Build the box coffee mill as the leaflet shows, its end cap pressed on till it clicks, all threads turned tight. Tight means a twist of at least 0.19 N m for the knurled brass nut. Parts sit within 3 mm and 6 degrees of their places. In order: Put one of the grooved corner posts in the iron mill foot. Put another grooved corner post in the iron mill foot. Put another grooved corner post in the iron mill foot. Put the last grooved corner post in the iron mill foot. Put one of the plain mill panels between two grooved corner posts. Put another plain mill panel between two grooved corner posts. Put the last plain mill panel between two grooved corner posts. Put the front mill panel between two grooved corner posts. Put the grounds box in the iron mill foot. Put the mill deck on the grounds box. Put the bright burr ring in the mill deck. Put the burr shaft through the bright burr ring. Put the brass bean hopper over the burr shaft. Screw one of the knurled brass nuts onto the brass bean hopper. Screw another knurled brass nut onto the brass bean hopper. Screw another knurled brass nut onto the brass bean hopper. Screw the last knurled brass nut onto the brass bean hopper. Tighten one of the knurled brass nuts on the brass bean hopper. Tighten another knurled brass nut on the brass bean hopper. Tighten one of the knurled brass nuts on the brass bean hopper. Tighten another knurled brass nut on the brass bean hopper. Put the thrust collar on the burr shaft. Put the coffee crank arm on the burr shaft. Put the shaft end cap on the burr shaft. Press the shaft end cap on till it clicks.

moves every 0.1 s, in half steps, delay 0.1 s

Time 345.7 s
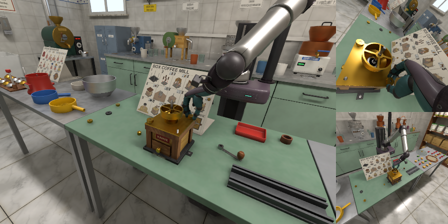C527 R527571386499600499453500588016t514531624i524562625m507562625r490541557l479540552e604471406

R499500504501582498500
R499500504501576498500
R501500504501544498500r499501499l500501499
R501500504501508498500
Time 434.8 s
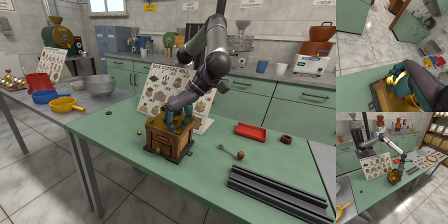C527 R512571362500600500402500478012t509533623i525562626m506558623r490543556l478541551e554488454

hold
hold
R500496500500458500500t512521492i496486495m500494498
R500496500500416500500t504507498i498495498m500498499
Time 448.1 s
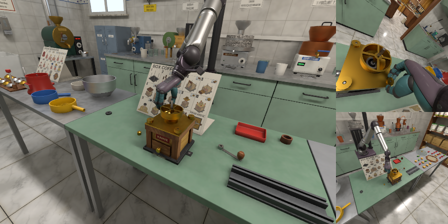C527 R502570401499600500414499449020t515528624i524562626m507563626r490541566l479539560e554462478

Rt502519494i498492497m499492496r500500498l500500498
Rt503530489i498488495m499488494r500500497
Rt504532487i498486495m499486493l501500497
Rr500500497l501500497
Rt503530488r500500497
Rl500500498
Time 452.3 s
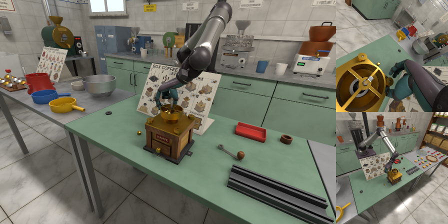C527 R502567401500600500406500535035t515522624i523573625m506571625r490541565l479539559e560475466

R490422491500456500500t500499500m500501500
R486434479500436500500m500502501r500500501l500500501
R480450471500426500500
R479468468500422500500
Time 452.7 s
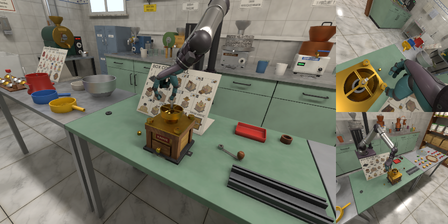C527 R500555398500600501400500503036t515522624i524573625m506572625r490540566l478539560e557466474

R479476468498420499500
R483482469498420499500
R483482469497420501500
R483486467497420501500
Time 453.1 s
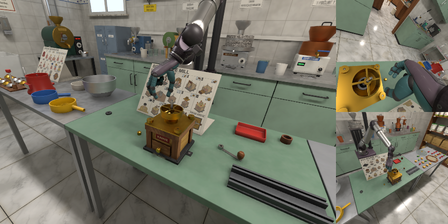C527 R497552391500600501410500456036t515521624i524573625m506572626r490540566l478539560e548459479

R483488467498418499500
R483492469500418500500
R483494469498420499500
R484498472498420499500
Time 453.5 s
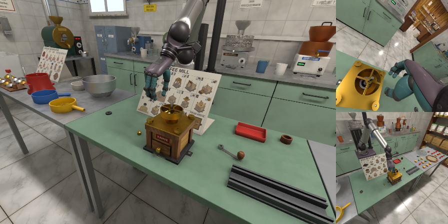C527 R494550386499600501442500419036t515521624i524573625m506572626r490540566l478539560e532455482

R484502472499420497500
R483504474499420497500
R483506476499420497500
R485512481499420497500
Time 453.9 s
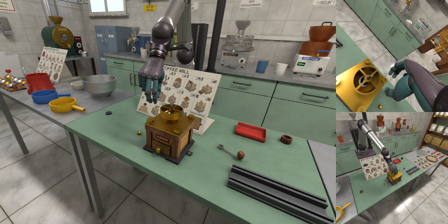C527 R491551380499600501486501401036t515521624i524573625m506572626r490540566l478539560e509457484

R485516482499418497500
R486520485499418497500
R487522488499418496500
R490524493499420496500
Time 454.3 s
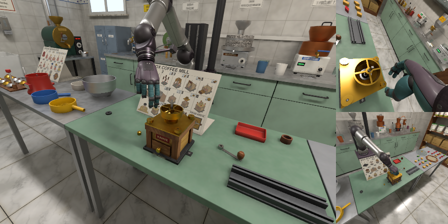C527 R489555377498600501535501406036t515521624i524573625m506572626r490540566l478539560e487468482

R491526495499420496500
R492528498499422497500
R496528499499426497500
R498530499500444500500
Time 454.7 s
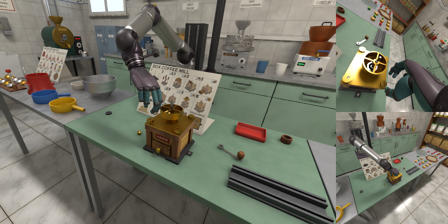C527 R487560376499600500574500433036t515521624i524573625m506572626r490540566l478539560e475483476

R500530500500464500500
R501524503500482500500
hold
hold
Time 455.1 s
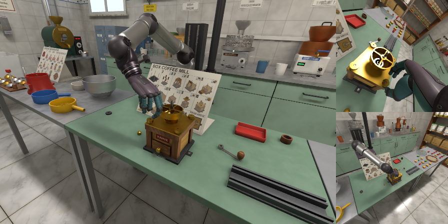C527 R487564376500600500584500446036t515521624i524573625m506572626r490540566l478539560e474490473

hold
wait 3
R499510502t500502500i499500500m500498499
R499522502t501510498i499496499m500494498r500500498l501500498
R501532503t500503500i499499500m500498499r500499500l501500500
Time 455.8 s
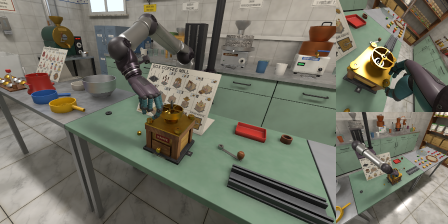C527 R487566376500600500584500446033t515524624i524572625m506570625r490541566l478539560e474491472

R501532503t501510498i500495499m500495499r500500498l501500498
R501522504t500498501i500501501m500501501r500500501l500500501
Rt500506499i500497500m500497500r500501499l500500499
Rt499495501i500501501m500503501r500500501l500500501
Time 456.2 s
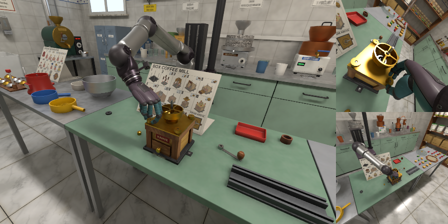C527 R487570376500600500584500446026t516528623i523570625m506568625r490540565l479539559e473493472

Rr500500501
Rt499494501
Rt500497501
hold
Rt500505500i500495500m500495500
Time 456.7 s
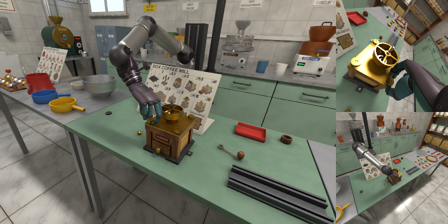C527 R487570376500600500584500446032t515523625i523570625m506570625r490540566l479539559e473493472

Rt500506500
Rt500506500i500495500
Rt500505500i500494500m500495500
Rt500505500i500495500m500495500
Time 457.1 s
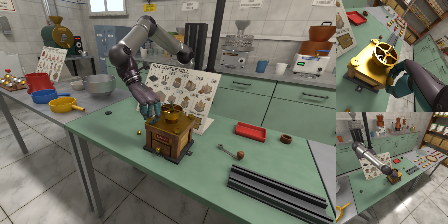C527 R487570376500600500584500446021t515529625i524564626m506565625r490540566l479539559e473493472

Rt500499500i500497500
R499500502t501511497i499495498m500496498r500500499l500500499
R499500502t502523492i498490496m500491495r500500497l500500497
Rt504533486i498485494m500487493l501500497
Rt503531487r500500497
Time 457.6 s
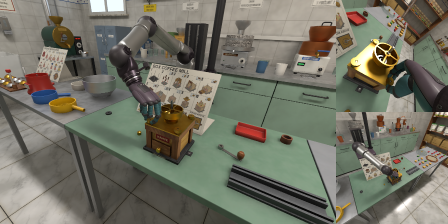C527 R487570376500600500584500446017t515531624i523562625m506562625r490540564l479539558e473493472

Ri498484494m499487494r500500497l501501498
Rl501500498
Rr500500497l500500498
Rr500500497l500500498
R501500503500514500500
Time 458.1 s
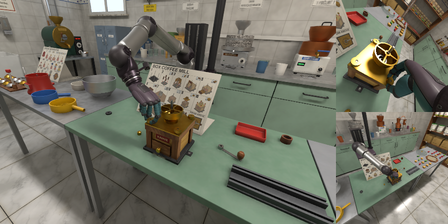C527 R487570376500600500584500446016t516532624i525562625m506562625r490540560l479539554e473493472

R501500503500542500500r500501497l500501498
R501498503500566500500
R502498501500578500500
R500498500500582500500t506530488m500486494r500501499l500501499
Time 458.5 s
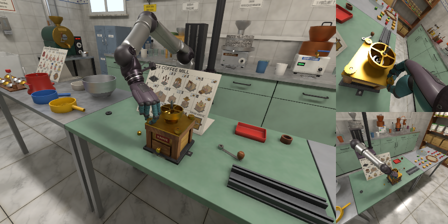C527 R488571376500600500563500422015t511532624i525560625m506563625r490541557l479540552e475484476

R500498500500582500500
R498500499499582502500t512530488i496488496r500501499l500501499
R498500499499582502500
R496498501499562502500t515530487m499484493r499501499
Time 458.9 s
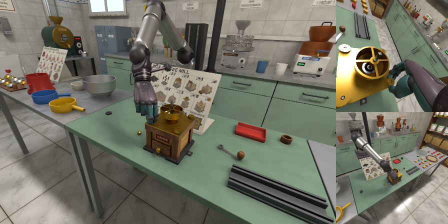C527 R488571376500600501519501402015t507532623i524559625m507563625r490542556l478542551e488472477

R496498501497526501500
R496498501499498502500t517531487
R496498501500490500500
Rt519531487i497488495r500501500
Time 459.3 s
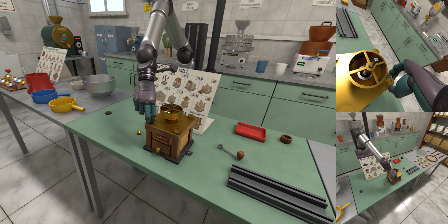C527 R488570376500600500510500400015t508532623i524559625m507563625r490542556l478542551e491470476

hold
hold
R497500501499468502500t514524491i498490496m499488495
R497498501499434502500t505509498i499496499m500496499
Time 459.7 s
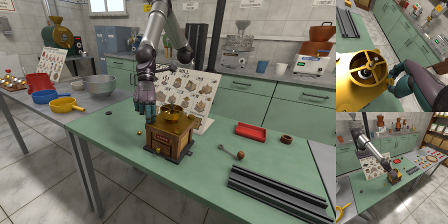C527 R488570376500600500515500401015t509531624i524560625m507563625r490543556l478542551e489471477

R497498501500410500500t499499500i500501500m500501500
R497498501501402498500t498497500i500503500m500504500
R497498503501400498500t497496499i500504500m500506500
R497498503499406497500t501496499i500506500m500507500r500498503l501498502
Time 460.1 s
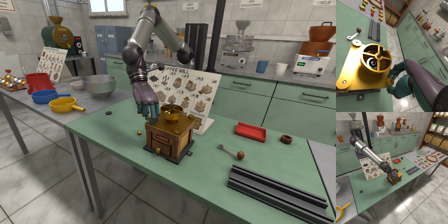C527 R488570376499600501564501424022t509527624i524563625m506566625r490543556l478542551e474485476

R498498506498434499500t504497500m500502500r500499503l501497503
R499498504498466499500t505499501r500498506l500498505
Rr500499503
Rr500500502l500500502
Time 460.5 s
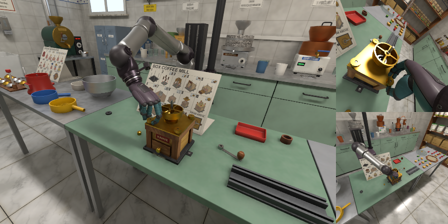C527 R487570376500600500584500445028t514525624i524568625m506568625r490541561l478539556e472493472

Rt501501500r500500502l501500502
hold
Rr500500502
R501500503r500500502l500500502
R503500503r500500502
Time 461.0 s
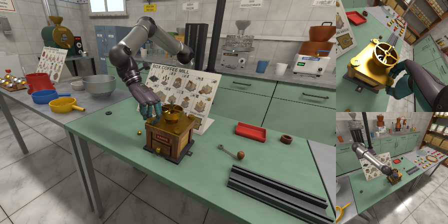C527 R487570376500600500584500445028t514526624i524568625m506568625r490541564l479539558e472493472

hold
Rr500499501
Ri499500500r500499501
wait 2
Rt501505500i500495500m500496500
hold
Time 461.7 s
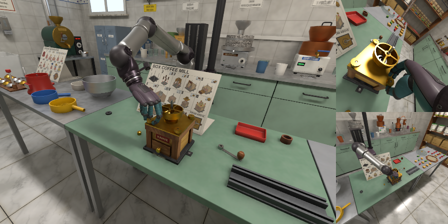C527 R488571376500600500584500445026t515526624i523567625m506568625r490540566l478539559e472493472

Rt500505500m500496500
Rt500499500i500495500m500496500
Ri500495500m500496500
Rt500502500i500499500m500501500
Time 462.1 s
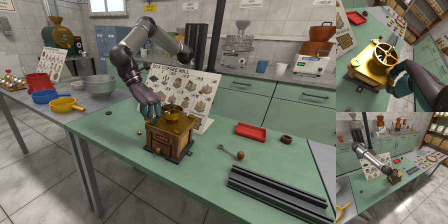C527 R488570376500600500584500445020t515527625i524562626m506563625r490540566l478539559e472493472

Rt501515496i499496498m500497498r500500499l501500499
Rt503527491i498492496m499492496r500500497l501501498
Rt504533487i498486495m499486494
Rt504530488i498486495r500500497l501500497
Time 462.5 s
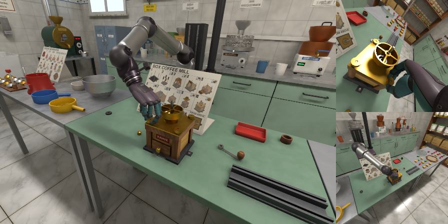C527 R487571376500600500584500445016t515531624i524562625m506563624r490540564l479540557e472493472

Ri498485495r500500497l500500498
Rl500500498
Rr500500497l500500498
Rl500501498
R502498501500514500500r500501497l500501498
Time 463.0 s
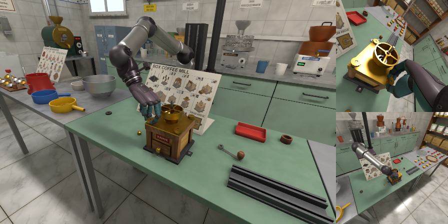C527 R487571376500600500584500445016t515531624i524561625m506562624r490540560l479540554e472493472

R502498501500540500500
R502498501500564500500t504530487r500501498l500501498
R502498501500578500500
R500498500500584500500
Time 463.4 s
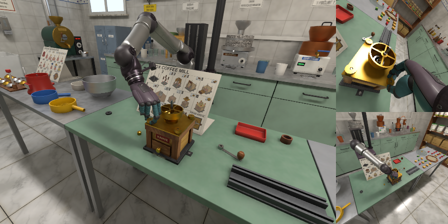C527 R488571376500600501564501423015t510531624i524559625m506563625r490541557l478541552e474485476

R498500499500584500500t510531488i497489496m499486494r500501499l500501499
R498500499499584502500t513531488
R498500499499584502500t516530488
R497498501497564501500i497489495r499501499
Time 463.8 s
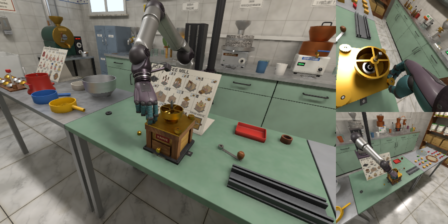C527 R488571376500600501520501402014t507532623i524559625m506563625r490542556l478542551e487472477

R497496501497526501500
R496496501497500501500t518530487m500485493r499501499
R496496501499492502500
Rt519531487r500501500
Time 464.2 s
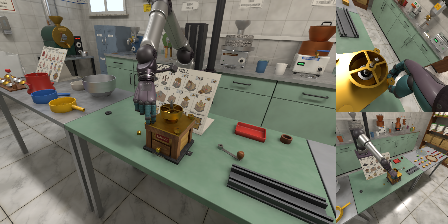C527 R488571376500600500510500401015t507532623i524559624m507563625r489543556l478542551e490470476

hold
Rt519531487i497488496
hold
Rt511516496i498494498m499492497
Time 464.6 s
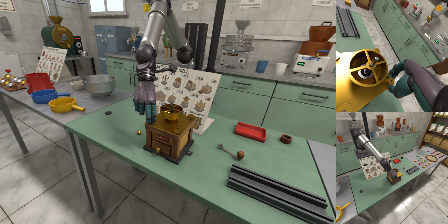C527 R488571376500600500511500401015t509531624i524560625m507563625r490543556l478542551e490470476

Rt499500500i500499500m500499500
Rt499498500i500502500m500502500
Rt499497500i500504500m500504500
Rt503490500i500511500m500511500r500499502l500499501
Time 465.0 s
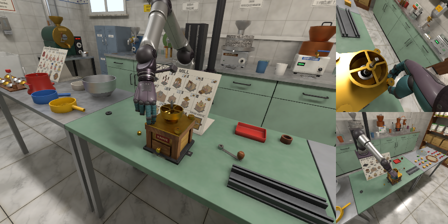C527 R488571376500600500511500401021t507528624i524562625m507565625r490543556l478542551e490470476

Rt506489500i500513500m499509500r500500504l501498504
Rt506493500i500509500m499505500r500499504l500499503
Rt504499500i500503500r500497504l501498505
Rt502502500r500497504l500500503
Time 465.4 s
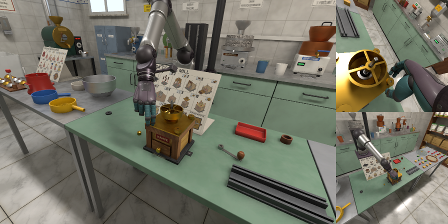C527 R488571376500600500510500401039t513519624i524573625m506573625r490542560l478541555e491470476

Rr500498504l500500503
Rr500500502l500500502
Rt501500500r500500502
Rr500500502
Rl501500501
Rr500501501
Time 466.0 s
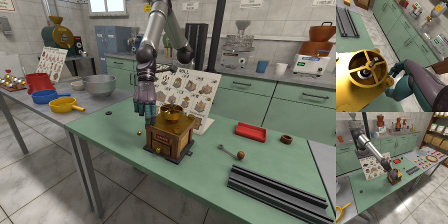C527 R488571376500600500510500401037t515521624i524573625m506573625r490540566l479540559e491470476

hold
R499486504t500502500m500499500l500499501
R499468504t501507499i499498500m500497499r500500498l500499499
R499448502t500502500i499500500m500499500r500500501l500499500
R502438501500504500500t500499500i500500501r500500501
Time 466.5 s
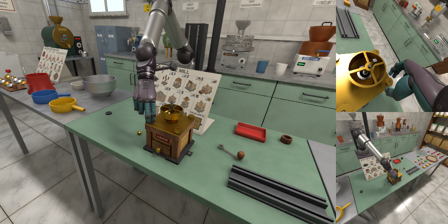C527 R488566376500600500510500401031t515525624i523572625m506571625r490540565l478539559e492468478

R510438495500510500500m500501501
R519438485500520500500i501500500
R542446467500534500500m500501500
R570456445500550500500e616488459
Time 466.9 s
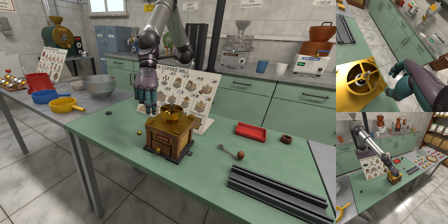C527 R490556373500600500500500400035t515522624i524572625m506572625r490540566l478539559e501463478

R596474436500560500500e644500445
R607496440500566500500e659516442
R595518459499560502500e651526447
R571536476499552502500e622534459
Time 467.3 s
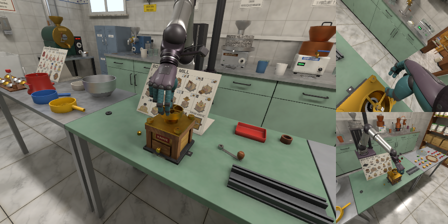C527 R507555363501600501464501407036t515522624i524572625m506573625r490540566l478539559e526465469

R540546492497538503500
R517550499499526502500
R506542502499516502500
R501526503
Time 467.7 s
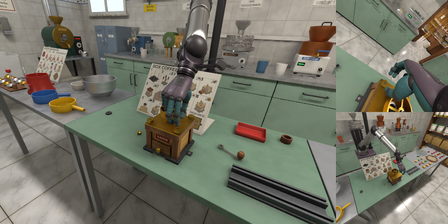C527 R513563361500600500447500415036t515522624i524572625m506573625r490540566l478539559e537470464

R501510503
hold
hold
hold
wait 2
